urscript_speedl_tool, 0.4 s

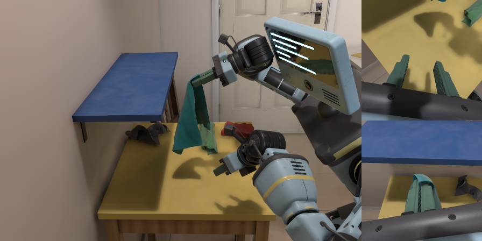R 31 373 1038, -90 43 5, -5 -22 97, 2. L 103 590 877, -43 70 57, 81 1 59, 44. Base. Camera 715, -2 44 90, 100 5 0

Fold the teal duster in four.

speedl(in_tool([0.000, 0.000, 0.000, 0.00, 0.00, 0.00]), a=5) # right
rq_move(248) # right
speedl(in_tool([0.098, 0.014, -0.035, -0.24, 0.24, 0.19]), a=5) # left
rq_move(162) # left
set_base([0.000, 0.000, 0.000])
